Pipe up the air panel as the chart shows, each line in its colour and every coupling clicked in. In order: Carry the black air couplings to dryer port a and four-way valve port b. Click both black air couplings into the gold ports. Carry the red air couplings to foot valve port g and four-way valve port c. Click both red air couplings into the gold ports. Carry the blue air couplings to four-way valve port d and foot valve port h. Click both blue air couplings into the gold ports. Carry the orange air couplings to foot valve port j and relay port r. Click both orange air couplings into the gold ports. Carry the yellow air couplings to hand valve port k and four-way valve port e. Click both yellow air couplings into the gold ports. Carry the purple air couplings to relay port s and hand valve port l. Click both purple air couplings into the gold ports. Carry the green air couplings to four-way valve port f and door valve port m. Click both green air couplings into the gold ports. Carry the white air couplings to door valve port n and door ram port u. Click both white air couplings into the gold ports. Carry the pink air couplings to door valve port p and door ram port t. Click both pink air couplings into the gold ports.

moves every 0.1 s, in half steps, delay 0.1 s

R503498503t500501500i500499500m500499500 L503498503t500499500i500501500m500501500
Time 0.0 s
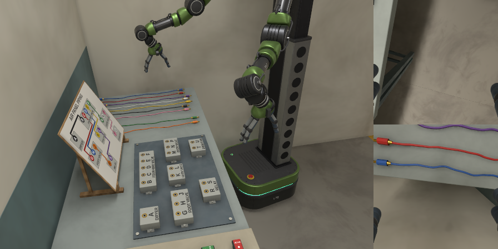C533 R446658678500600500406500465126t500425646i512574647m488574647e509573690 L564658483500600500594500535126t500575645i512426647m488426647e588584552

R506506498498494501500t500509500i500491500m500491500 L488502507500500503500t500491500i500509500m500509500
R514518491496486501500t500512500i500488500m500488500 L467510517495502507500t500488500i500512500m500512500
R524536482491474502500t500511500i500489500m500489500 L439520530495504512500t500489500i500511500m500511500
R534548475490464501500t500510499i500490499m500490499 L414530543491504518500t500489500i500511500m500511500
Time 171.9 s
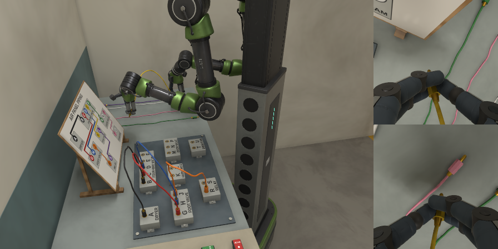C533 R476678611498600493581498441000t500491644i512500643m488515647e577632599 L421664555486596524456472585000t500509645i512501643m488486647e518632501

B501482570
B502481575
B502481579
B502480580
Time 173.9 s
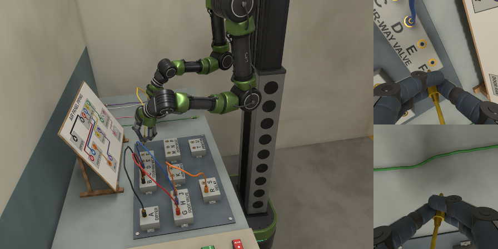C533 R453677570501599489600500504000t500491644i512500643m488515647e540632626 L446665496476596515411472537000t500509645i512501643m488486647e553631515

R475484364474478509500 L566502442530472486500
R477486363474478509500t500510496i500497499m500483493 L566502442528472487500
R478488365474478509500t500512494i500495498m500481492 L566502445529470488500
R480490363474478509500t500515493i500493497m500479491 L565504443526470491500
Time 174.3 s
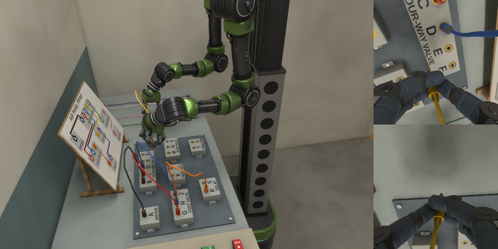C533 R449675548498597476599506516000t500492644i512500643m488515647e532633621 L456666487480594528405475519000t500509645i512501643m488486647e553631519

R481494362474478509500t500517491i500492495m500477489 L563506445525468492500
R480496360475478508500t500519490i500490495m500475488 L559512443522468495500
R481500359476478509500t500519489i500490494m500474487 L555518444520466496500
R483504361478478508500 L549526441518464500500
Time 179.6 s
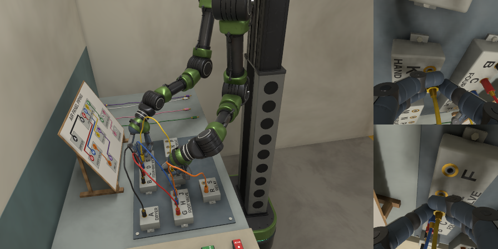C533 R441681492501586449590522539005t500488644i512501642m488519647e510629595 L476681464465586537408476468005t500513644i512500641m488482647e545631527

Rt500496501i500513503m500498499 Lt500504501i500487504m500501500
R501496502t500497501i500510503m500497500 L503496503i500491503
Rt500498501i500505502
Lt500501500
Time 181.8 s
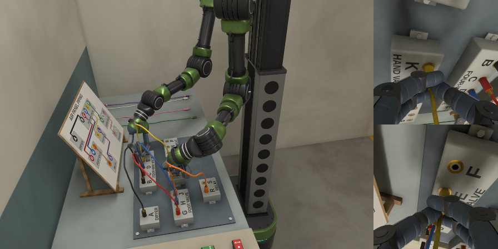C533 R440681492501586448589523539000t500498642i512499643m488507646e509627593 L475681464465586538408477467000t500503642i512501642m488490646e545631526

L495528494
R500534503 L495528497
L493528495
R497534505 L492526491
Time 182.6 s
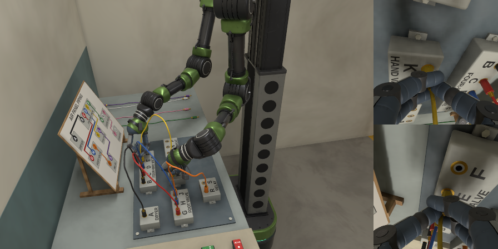C533 R440681491500585448589523539000t500499641i512498643m488505645e508627593 L474682464465585539408478467000t500503642i512501642m488491645e545631525

R505532506
R502532506 L498526494
R499532506 L496526493
hold
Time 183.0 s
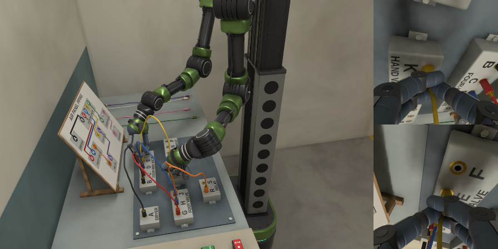C533 R440681491500585448589524539000t500499641i512498643m488505645e509628593 L475682464465585538408477467000t500503642i512501642m488491645e545631526

hold
hold
hold
hold
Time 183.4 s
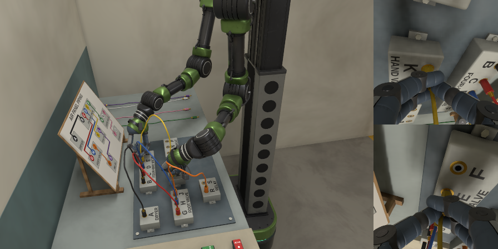C533 R440681491500585448589524539000t500499641i512498643m488505645e508627593 L474682464465585538408477467000t500503642i512501642m488491645e545631525

hold
R507514502 L500512497
R512500498 L501500502
R513496494 L501496502
R512494490
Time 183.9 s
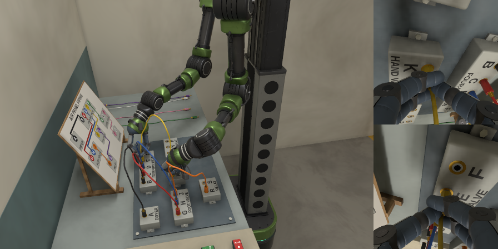C533 R440681491501586449589523539000t500499641i512498643m488505645e509628593 L474682464465586538408478467000t500503642i512501642m488491646e546631526

R509496489i500483490m500477488
Rt500521485
R504504499 L504498502
R504510502
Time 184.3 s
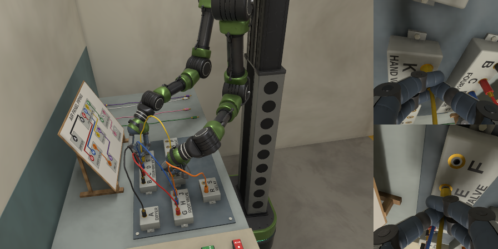C533 R441681490501587450589522540000t500501641i512498643m488500643e509628593 L474682464466586537408478467000t500502642i512501642m488493646e546631527

R503514503
R502520506m500483490
R501526507
R501528507
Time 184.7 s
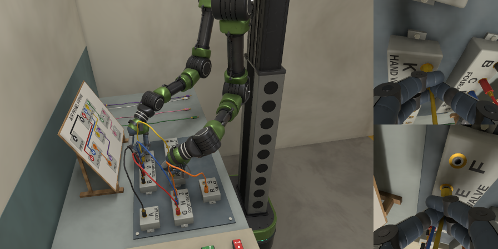C533 R441681490500586450589523540000t500501641i512498643m488499643e509627593 L474682464465586536408477467000t500502642i512501642m488494645e546631527

R502530506t500521486
R504528505
R507524505 Lt500477485
R508520506
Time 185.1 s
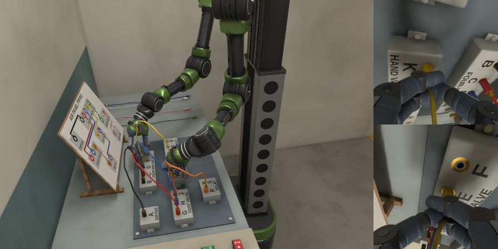C533 R440682489500586449589523539000t500501640i512497643m488499642e508627592 L474682464465586536408477467000t500502641i512501642m488494645e546631527

hold
hold
hold
R505506506495506509500t500516489i500488493m500488493
R504496505491510518500t500499499i500504500m500504500
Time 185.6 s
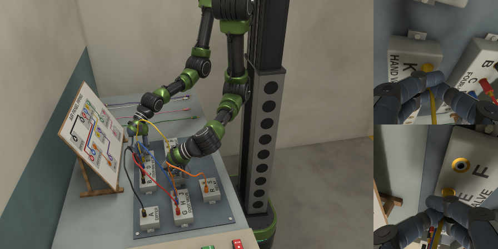C533 R440682490500586449589523539000t500501640i512497643m488499642e508627592 L474682464465586536408477467000t500502642i512501642m488494645e546631527

R503494503495504509500t500478505i500523504m500522504
R502494499505494493500t500470505i500529503m500529504
R499496498513486478500t500468505i500527504m500532504
R503502500517484473500t500482502i500525504m500529502
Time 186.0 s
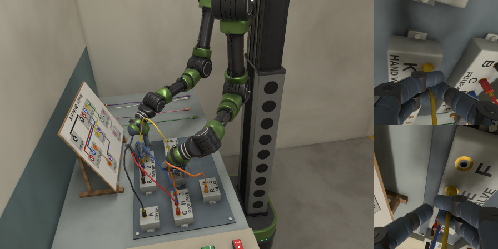C533 R439681490497585448589526538013t500482644i512507642m488515645e510628594 L474682464465586536408477467000t500502641i512501642m488494645e546631527

R508500501507492486500i500527505m500520500
R510498499495504507500i500524504m500505500 Lt500479487i500514493m500520489
R513498500487514522500t500501500i500522503m500495500 Lt500484491i500510495m500516492
R510500502483516527500i500505501m500491500 Lt500489495i500505498m500511495
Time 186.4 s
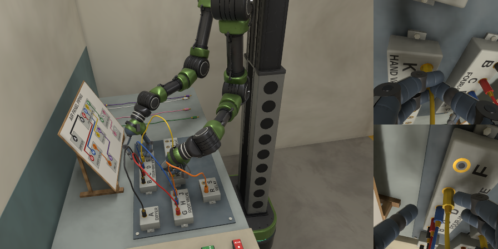C533 R439681490503587451589520541047t500470645i512532647m488537646e507627591 L474682464465586536408477467000t500502642i512501643m488494645e546631528

R504498502492506512500i500494500 Lt500487494i500507497m500513494
R500498500502494493500m500496500 Lt500484491i500509495m500516492
R499498498512486477500i500493499 Lt500480488i500512494m500518490
R499500498517484473500 Lt500478486i500514492m500521488
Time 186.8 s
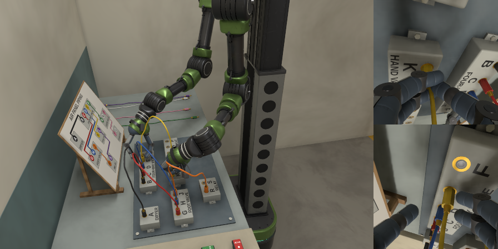C533 R440681490497585448589526538041t500471645i512531647m488529646e510628594 L474682464465586536408477467000t500503642i512501643m488494646e546631527

R502498499508492488500i500498500 Lt500476484i500516491m500523487
R504498502497502505500 Li500516490
R505498503492506512500 Lm500517490
hold
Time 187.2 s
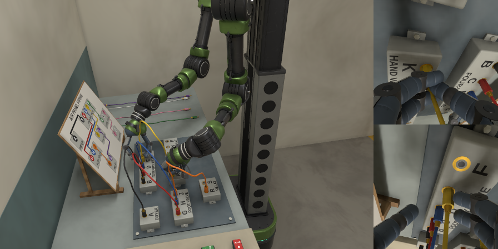C533 R440682489504587451589519542040t500471645i512528647m488528646e507626591 L474682464465586536408477467000t500502642i512501643m488501643e546631527

hold
hold
hold
hold
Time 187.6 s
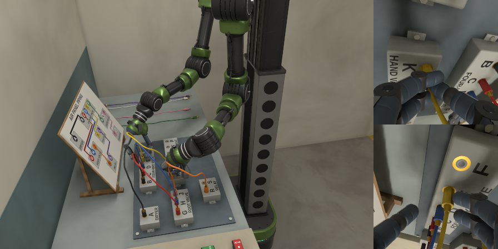C533 R440681489501586449589522540040t500471645i512528647m488528646e508627592 L474682464465586536408477467000t500502642i512501643m488501643e546631527

hold
hold
hold
hold
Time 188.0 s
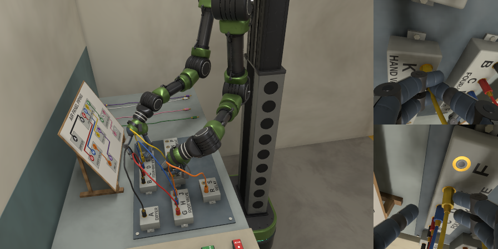C533 R440681490501586449589522540040t500471645i512528647m488528646e508627592 L474682464465586536408477467000t500502642i512501643m488501643e546631527

hold
hold
R504494502t500504500i500495500m500496500 L503496503t500478485i500515491m500514492
R507492502 L503492503t500489493i500505497m500504497
R507492502t500504501i500495500 L504492505t500507501i500489502m500489502
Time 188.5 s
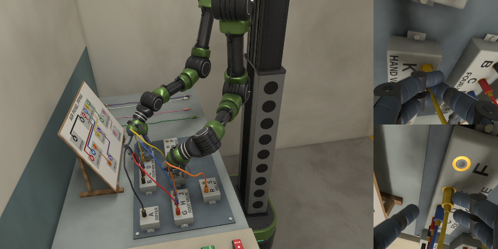C533 R440681490501586449589522540037t500473645i512527647m488527646e508627592 L474682464465586536408477467000t500502642i512501643m488501643e546631527

R507494502t500504501i500500499m500496501 Lt500518504i500481504m500481504
R507496502t500505500m500496500 L507494505t500520504m500479504
R510496502i500501500m500496501 L508496506t500514503i500481505m500479504
Rt500505498i500495499m500497499 L508502506i500481504m500483502
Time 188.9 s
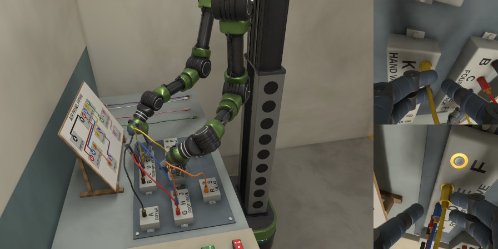C533 R441680490501586449589523540029t500478646i512525646m488522647e509627593 L474680464465587536408477467012t500518645i512493643m488486646e546630528

R508498504t500517493i500485496m500488496 L508502506t500501500i500480505m500495501
R505492512t500500501i500496500m500498500 L511496501i500480505m500502500
R502484524t500498501i500501501 L519486492i500480505m500505500
R500472544t500491503i500502502 L530464480i500499501
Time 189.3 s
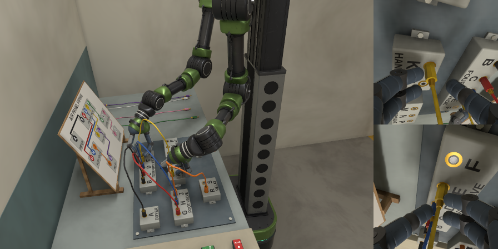C533 R442680490501586450589522540011t500488642i512517645m488515645e510628593 L475681464465587536408477467026t500521646i512478647m488477647e546630528

R502466561 L542444475500502500500i500507499
R504472570509504498500 L545428491494514499500i500509499
R502482568516506497500m500501500 L540416511487526497500i500506499
R501494567523508494500 L527412532482538497500i500503499
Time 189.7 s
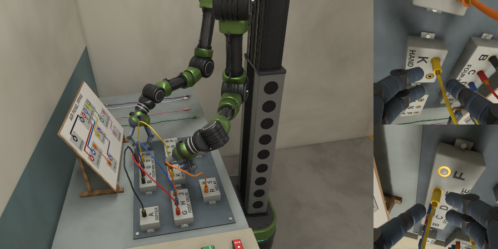C533 R442676499501587451589521540022t500480645i512520647m488518647e513630599 L481672461466587536407477470024t500521646i512478647m488480647e544631528

R502504568526508491500 L512414545481542495500
R504508570529508491500 L491422555479544494500
R503510573529510491500 L475432560478544495500
R505510574530510493500 L453442565476542496500
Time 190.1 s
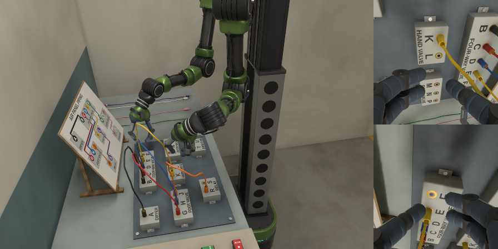C533 R442676510503593464592512538023t500480645i512520647m488519647e514630601 L483659467477592532403477494023t500521646i512480647m488480647e545631528

R504510577532510491500 L437452568474542501500
R506508579534510490500 L417460572474540503500
R506510579534512490500 L405468577475538508500
R506508576534512490500 L396478582475536511500
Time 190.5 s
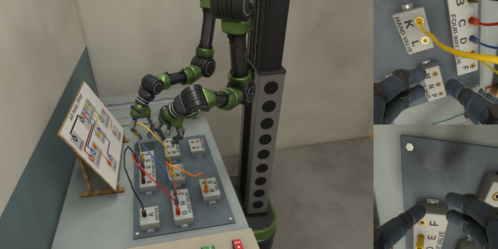C533 R442678523506598480594501534023t500480645i512520647m488519647e514631603 L473651478484596523404479520023t500521646i512481647m488480647e550631525

R506508576531512490500 L392484585475536513500
R508506575531512490500 L391492588474534516500
R506508576531510490500 L390496587473534517500
R508508575534510490500 L392504585473532517500
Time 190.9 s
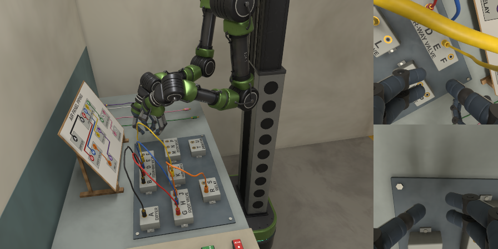C533 R443680535510599496596491527023t500480645i512520647m488519647e514631603 L455649491482598513412478541023t500521646i512481647m488480647e551632516

R508508575534510490500 L394508579470532517500
R505506566529510491500 L408512561473528515500
R505504556525510492500 L427512543476522512500
R502502537 L454508523484514508500
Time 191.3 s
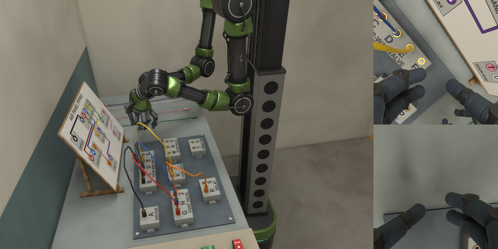C533 R444681545515598511596483520023t500480645i512520647m488519647e514631603 L440650501476597502421479557023t500521646i512481647m488480647e545633510

R504500520 L476504512
hold
hold
hold
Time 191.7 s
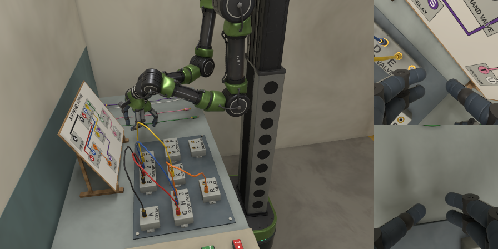C533 R444681550518597517597479516023t500480645i512520647m488519647e513631603 L434651504473596497425481563023t500521646i512481647m488480647e542633509

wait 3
R500500500 L503498500
hold
hold
L503500500
hold
hold
B500500498
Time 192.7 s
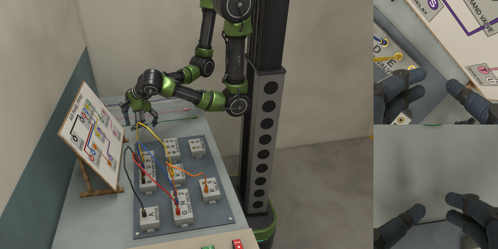C533 R444681550518597517597479516023t500480645i512520647m488519647e513631603 L434652503472596497425481563023t500521646i512481647m488480647e542633509

B501501490
B502502477
B502503463
B503504452
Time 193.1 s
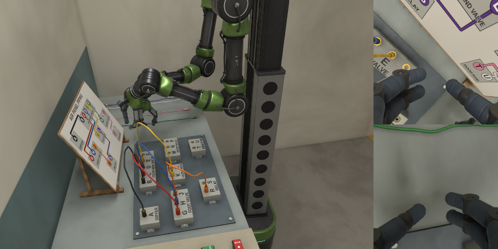C533 R443681554518597516597480512023t500480645i512520647m488519647e514631604 L431652508472596498428481567023t500521646i512481647m488480647e540633509

L501498502 B504504442
B505505434
B505505427
B505506423
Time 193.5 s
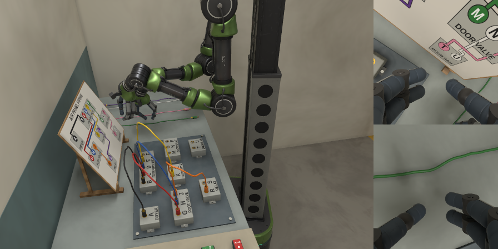C533 R442681569521597514598479497023t500480645i512520647m488519647e519631608 L423652525472596502439481577023t500521646i512481647m488480647e530633510

B505506420
B505507419
B505506421
B505506425
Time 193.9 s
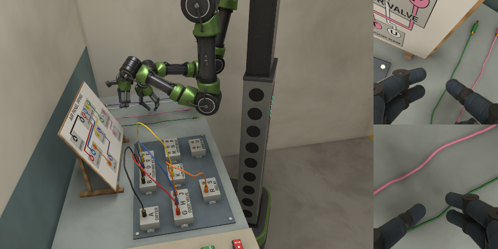C533 R444681594524597508594479472023t500480645i512520647m488519647e528631611 L415652557474596509460481590023t500521646i512481647m488480647e516633514

B505505431
B505505439
B504504448
B503503459
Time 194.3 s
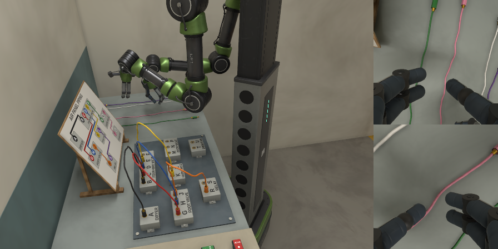C533 R450681612525597503587479455023t500480645i512520647m488519647e536631613 L414652581476596514478481596023t500521646i512481647m488480647e504633520

B501502471
B501501484
hold
hold
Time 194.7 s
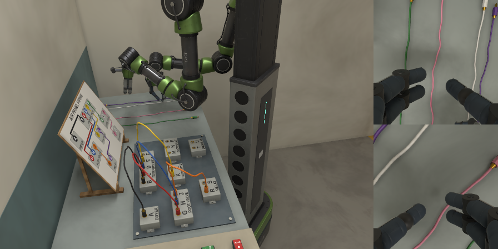C533 R453681619525597501583479448023t500480645i512520647m488519647e540631613 L415652591477596516485481597023t500521646i512481647m488480647e500633523

hold
hold
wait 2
R515500511503502495500 L484510516495504507500
R528502524508506488500 L463524534492508515500
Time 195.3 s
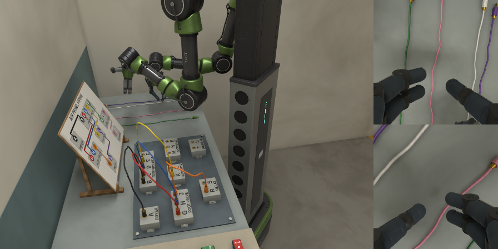C533 R453681619525597501583479449023t500480645i512520647m488519647e540631613 L415652590477596516485481597023t500521646i512481647m488480647e500633524

R546504540513510478500 L437540558485516526500
R558506551517514473500 L417550575480520532500
R566506557518514469500 L408556587478522536500
R568506560520516465500 L407558591478522539500
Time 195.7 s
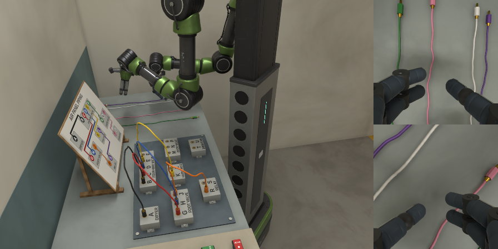C533 R457682623531595505580476445023t500480645i512520647m488519647e540631614 L408656596470595512492485599023t500521646i512481647m488480647e493633527

R571504560520516465500 L407558591477522540500
R570504559520516465500 L408556590475522542500
R570504559520516465500 L410556588475522542500
R570504559520516465500 L411556587475522542500
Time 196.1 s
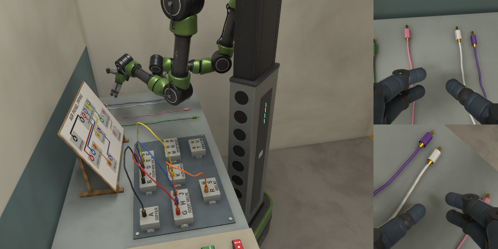C533 R468683632549587511570469435023t500480645i512520647m488519647e540631615 L392665610452588505505498600023t500521646i512481647m488480647e483632537

R570502559520516465500 L413554586475522542500
R570502559520516465500 L414552585475522542500
R569502557519516466500 L417548582477524540500
R569502554519514466500 L421546577475524539500
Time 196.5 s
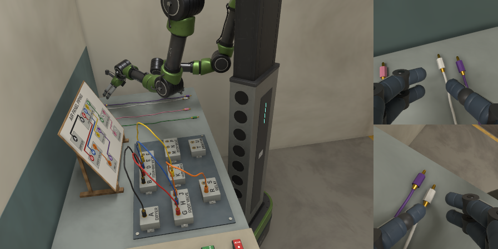C533 R481683643567572514555464425023t500480645i512520647m488519647e539631616 L376675625432573499517517597023t500521646i512481647m488480647e473628548

R561500548517514470500 L433538566480522535500
R552500540515510474500 L446530553483518530500
R538500530510508481500 L463518536487512522500
R527500519507506486500 L477510522492508515500
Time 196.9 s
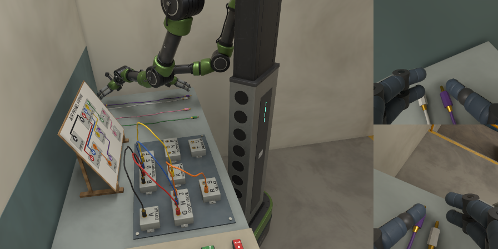C533 R491683652580558515542463418023t500480645i512520647m488519647e539630617 L363682637419558500523532592023t500521646i512481647m488480647e463620560

R516500510 L489504512
R508498504 L497502503498504504500
L500498500
hold
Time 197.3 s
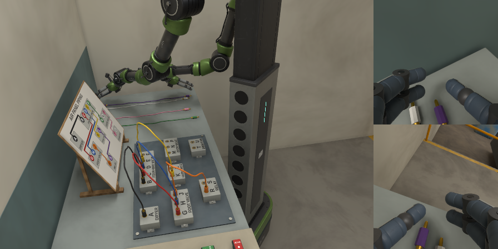C533 R494683654583553514538463416023t500480645i512520647m488519647e539630618 L360683640415553501524537590023t500521646i512481647m488480647e459617565

hold
hold
R493504498 L510504497500498500500
R482512497 L519510492
R472524495500502500500 L531522487
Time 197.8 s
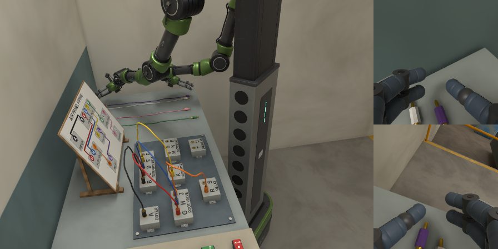C533 R494683654584553514538463415023t500480645i512520647m488519647e539630618 L360683640415553501524538589023t500521646i512481647m488480647e459617564

R468534496 L534532485500498500500
R473542496 L530544486
R483548498 L518548490500498500500
R493548498 L510548494
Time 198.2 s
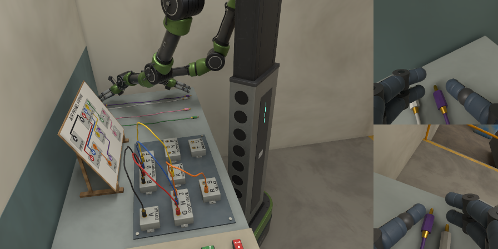C533 R490688654584553513537462415023t500480645i512520647m488519647e532628619 L365688638415553500523538590023t500521646i512481647m488480647e462619563

R499542498 L506540498
R502530499 L504530499
R502520499 L503520497
hold
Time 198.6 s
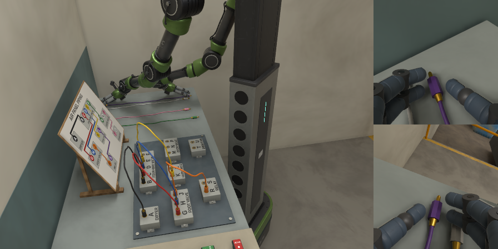C533 R489695654584553513537462415022t500480645i512520647m488519647e528627619 L366695638415553500523538590022t500520645i512481647m488480647e460617566

R502510499
Rt500498502
R503508497t500497502 Lt500503501
Rt500495502 Lt500504501
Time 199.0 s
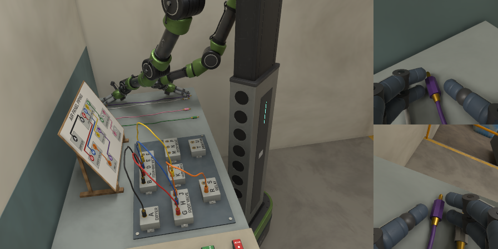C533 R488696654584553514537463415019t500483644i512520647m488519647e527626620 L366695638415552500523537590021t500518645i512481647m488480647e459615567

Rt500494502 L503508495
Lt500505502
Rt500493503
Rt500492503 Lt500506502
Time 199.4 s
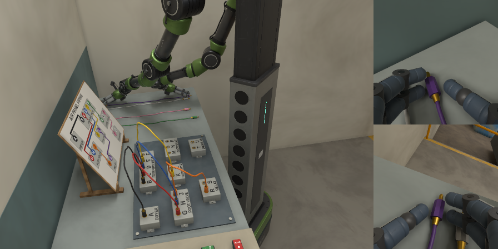C533 R488696654584553514537464415019t500483645i512520647m488519647e527626620 L366695638415552500523537590020t500518645i512481647m488480647e459615567

hold
Rt500502501i500495500m500495500 Lt500498501i500505500m500506500
Rt500503501 Lt500497501
Rt500504500i500495500m500495500 Lt500496501i500505500m500506500
Rt500504501i500495500m500495500 Lt500496500i500505500m500506499
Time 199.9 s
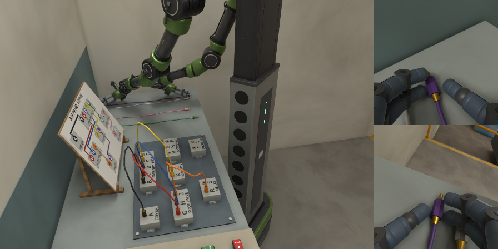C533 R488696654584553514537463415014t500486645i512517647m488516647e527626620 L366696638415552500523537590015t500516645i512483647m488484647e459615567

Rt500498501i500495500m500499500 Lt500496500i500505500m500502499
Ri500495500 Lt500502500i500505500
Ri500495500m500500499 Li500505500
Ri500495500 Li500505500
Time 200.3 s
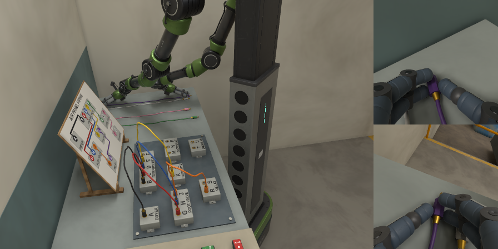C533 R488696654584553514537463415008t500488645i512512647m488515647e527627620 L366696638415552500523537590008t500512645i512488647m488485647e459616567

Ri500495500 Lt500502501i500505500m500501500
Rt500502499i500497499m500496499 Lt500498500i500503499m500504499
Rt500512495i500491495m500488496 Lt500488495i500509495m500512496
Rt500521489i500485491m500481492 Lt500479489i500516491m500520491
